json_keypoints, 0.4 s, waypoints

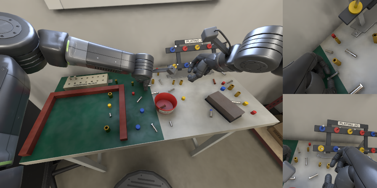R 521 -132 114, 6 40 -91, 99 -16 0, 9, tips 18 30 107, 18 64 108, 7 43 74, -10 40 66, -22 39 60. L 557 42 -2, 0 0 -100, -99 -12 0, 5, tips 18 -33 106, 18 -61 108, 6 -44 74, -10 -41 66, -22 -39 60. Base. Camera 161 9 407, 64 9 -76, 12 -99 -2
{"right": {"points": [512.9, -180.7, 224.0, 506.2, -130.2, 114.4, 534.9, -134.8, 114.4], "thumb": [17.6, 29.7, 106.7], "index": [17.6, 64.1, 107.5], "middle": [6.5, 43.4, 74.4], "ring": [-9.8, 40.2, 65.9], "little": [-21.6, 39.2, 59.8]}, "left": {"points": [557.6, 41.6, 118.4, 544.9, 40.4, -1.5, 569.5, 43.4, -1.6], "thumb": [17.5, -32.7, 106.3], "index": [17.9, -61.4, 107.9], "middle": [6.4, -43.6, 73.8], "ring": [-9.8, -40.5, 65.7], "little": [-21.6, -39.0, 59.5]}, "base": [0.0, 0.0, 0.000]}

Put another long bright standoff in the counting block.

{"right": {"points": [512.6, -180.8, 224.1, 505.9, -130.4, 114.5, 534.8, -134.9, 114.5], "thumb": [17.6, 29.5, 106.3], "index": [17.5, 63.2, 107.0], "middle": [6.5, 43.5, 74.6], "ring": [-9.8, 40.2, 66.2], "little": [-21.4, 39.1, 60.1]}, "left": {"points": [557.3, 41.8, 115.3, 547.0, 40.8, -4.7, 567.1, 43.2, -4.7], "thumb": [17.5, -35.2, 106.3], "index": [18.6, -53.2, 108.1], "middle": [6.3, -43.2, 74.6], "ring": [-9.9, -40.6, 65.8], "little": [-21.5, -39.0, 59.6]}, "base": [0.0, 0.1, 0.000]}
